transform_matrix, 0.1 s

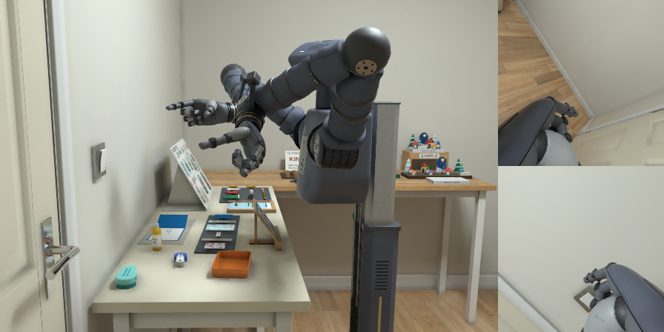R 458 134 444, 44 89 -11, 89 -43 14, 72, tips 15 -12 123, 15 105 124, 6 44 74, -10 40 66, -22 39 60. L 356 475 364, 71 63 -32, 70 -59 39, 72, tips 15 12 123, 15 -105 124, 6 -43 74, -10 -40 66, -22 -39 60. Base. Camera 344 1396 500, -4 -99 -16, -100 4 0
right matrix: -0.075 0.895 0.441 0.458 0.156 -0.426 0.891 0.134 0.985 0.135 -0.108 0.444; gripper: 0.072; thumb: 0.015 -0.012 0.123; index: 0.015 0.105 0.124; middle: 0.006 0.044 0.074; ring: -0.010 0.040 0.066; little: -0.022 0.039 0.060
left matrix: -0.055 0.705 0.707 0.356 0.506 -0.591 0.628 0.475 0.861 0.393 -0.324 0.364; gripper: 0.072; thumb: 0.015 0.012 0.123; index: 0.015 -0.105 0.124; middle: 0.006 -0.043 0.074; ring: -0.010 -0.040 0.066; little: -0.022 -0.039 0.060
base: 0.000 0.000 0.000

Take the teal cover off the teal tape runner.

right matrix: -0.075 0.894 0.441 0.458 0.157 -0.427 0.891 0.136 0.985 0.136 -0.108 0.444; gripper: 0.071; index: 0.016 0.106 0.124; ring: -0.010 0.040 0.067; little: -0.021 0.039 0.060
left matrix: -0.055 0.704 0.708 0.355 0.507 -0.591 0.627 0.476 0.860 0.394 -0.324 0.364; gripper: 0.071; index: 0.016 -0.106 0.124; ring: -0.010 -0.041 0.066; little: -0.021 -0.039 0.060
base: 0.001 0.000 -0.031
